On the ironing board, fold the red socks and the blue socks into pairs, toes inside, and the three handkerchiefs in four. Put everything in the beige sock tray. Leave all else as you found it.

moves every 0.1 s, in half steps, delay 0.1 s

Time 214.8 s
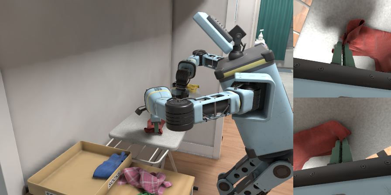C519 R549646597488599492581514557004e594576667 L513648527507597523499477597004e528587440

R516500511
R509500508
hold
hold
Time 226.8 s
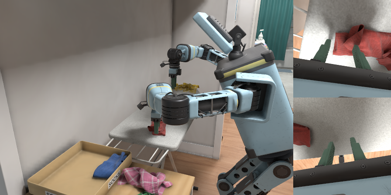C519 R544617623500600499531501595039e605567672 L514646528502599512516488598054e525584446

hold
hold
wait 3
L500504500
L500506500
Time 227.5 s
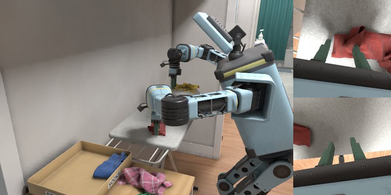C519 R544617623500600499531501595039e605567672 L514649529502599512515488598054e525585446

L500506500
L501506502
L501506502
L500506500
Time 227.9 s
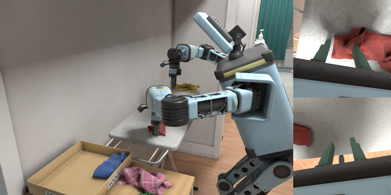C519 R544617623500600499531501595039e605567672 L514651529502599512515488598054e525586447

L500506500
L498506501
L499506503
hold
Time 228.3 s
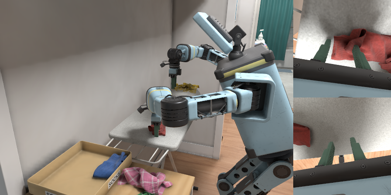C519 R544617623500600499531501595039e605567672 L514652529502599512515488598054e525587447

hold
hold
hold
L499506503503500501493
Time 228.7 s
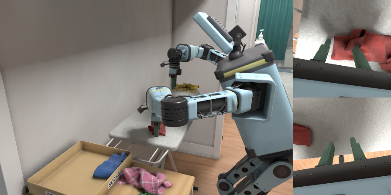C519 R544617623500600499531501595039e605567672 L514652529502599511515488598054e525586447

L499504504
L501504508502500499492
L502504512
L501502510503500501493
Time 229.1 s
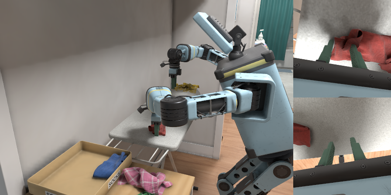C519 R544617623500600499531501595039e605567672 L514652529502599511515488598041e524587448

L501502510
L501502508502500499493
L501502508
L502502506500500500492
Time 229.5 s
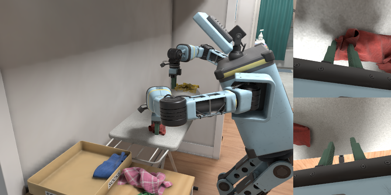C519 R544617623500600499531501595039e605567672 L514652532502599512515487598027e524587449

L503502508
L502502506500500500493
L500502506
L500504506500500500495
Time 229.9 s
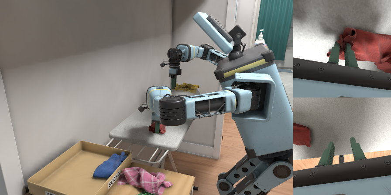C519 R544617623500600499531501595039e605567672 L515652533502599513515487598013e523587450

L502502506
L502504506499500498491
L503504508
L502504506
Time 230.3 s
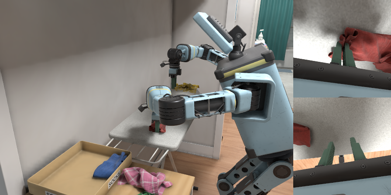C519 R544617623500600499531501595039e605567672 L515652534502599513515487598005e523587451

hold
hold
L501504502500500500500
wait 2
L500504500
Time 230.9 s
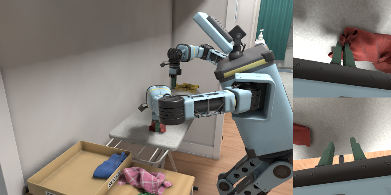C519 R544617623500600499531501595039e605567672 L515652535502599513515487598005e523587452

R502500506 L501500502
R504500513 L502494506
R505500521 L503488508497502499500
R507500527502498499500 L501484510
R511500532 L502482512496500501500
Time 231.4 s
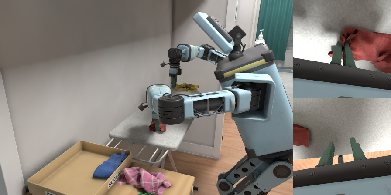C519 R545617626500600499531501595039e607567673 L515650536502599512516488598005e522587453

R513500538 L503478514496500501500
R513500544 L504474518496502499500
R514500548 L505474521492504501500
R515500550e536504513 L505470528488504502500
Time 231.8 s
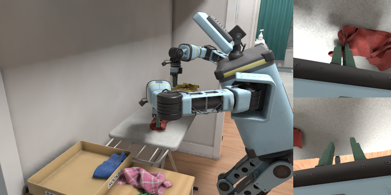C519 R547617633500600500531500595039e613569676 L516646538502600510516490598005e521584457

R516500547e535500511 L507468534486506503500
R514500542 L508470537482508504500
R510500535 L510474541479508505500
R507500527 L509480546477508506500
